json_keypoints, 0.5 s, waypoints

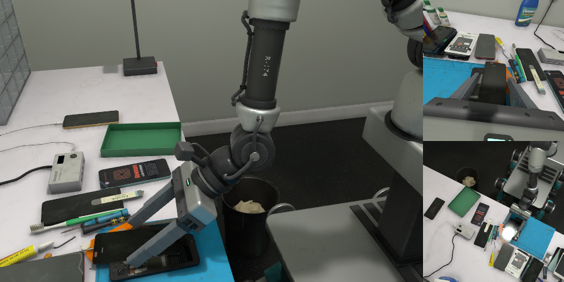R 603 41 28, 76 -3 -65, -4 -100 0, 85. Camera 571 559 555, -17 -83 -54, -98 21 0
{"arm": {"points": [512.3, 44.4, 106.2, 605.5, 93.3, 28.2, 601.0, -11.6, 27.7]}}

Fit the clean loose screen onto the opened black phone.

{"arm": {"points": [511.8, 44.7, 106.9, 603.8, 86.2, 27.8, 600.6, -3.8, 28.2]}}
